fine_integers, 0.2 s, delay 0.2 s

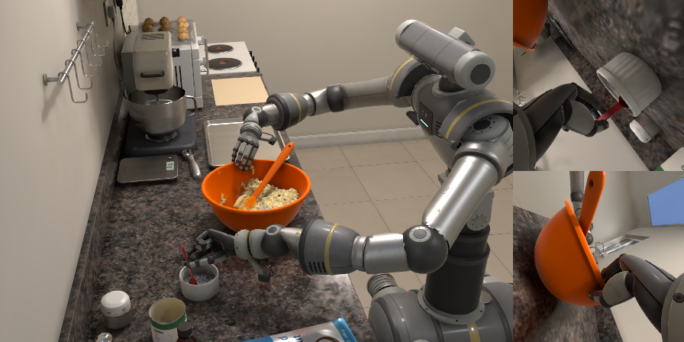R 634 -161 1018, 43 55 -71, -10 81 57, 0, tips 13 29 104, 18 41 105, 3 43 105, -10 47 102, -24 41 92. L 801 237 999, 92 35 -17, -33 93 12, 7, tips 12 -29 104, 20 -49 105, 5 -49 104, -8 -36 47, -18 -35 43. Camera 766 1288 1769, -10 -88 -46, -99 13 -3
63407,-16120,101832,519,25439,8393,0,1278,2950,10416,1758,4065,10466,334,4326,10528,-1042,4694,10236,-2369,4072,9159,80072,23685,99863,-2108,17408,3573,744,1217,-2879,10444,1970,-4861,10536,466,-4906,10440,-816,-3625,4657,-1832,-3476,4279

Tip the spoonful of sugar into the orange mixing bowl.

63422,-16122,101812,557,25442,8415,0,1597,3957,10109,1757,3678,10277,365,3910,10316,-985,4339,10129,-2344,4064,9156,79297,23897,99035,-3757,18106,4604,0,1383,-4199,9985,1848,-4176,10284,468,-4397,10255,-825,-3596,4668,-1806,-3477,4284
